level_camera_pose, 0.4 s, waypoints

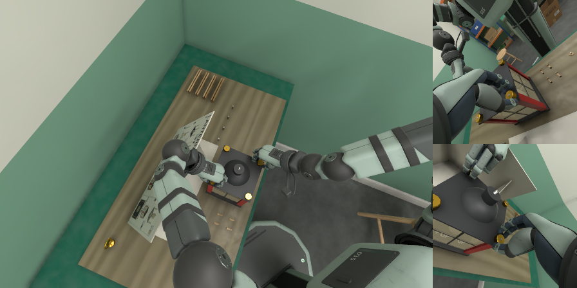R 208 688 221, -5 100 5, -75 -6 65, 20, tips 13 22 104, 21 54 106, 4 55 106, -8 36 47. L 47 688 155, 7 100 -1, -98 7 19, 20, tips 13 -22 105, 21 -54 106, 5 -54 105, -9 -36 47. Base. Camera 880, 8 92 38, 100 -8 0
R552672305495600505425494565020t500500500i500500500m500500500r500500500 L512672289507600499402507519020t500500500i500500500m500500500r500500500 B500500500

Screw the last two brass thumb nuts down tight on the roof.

R552672305494600499401494490025t500498500i500503500m500503500r500498505 L512672289506600505418507443026t499502499i499496499m500496500r500502507
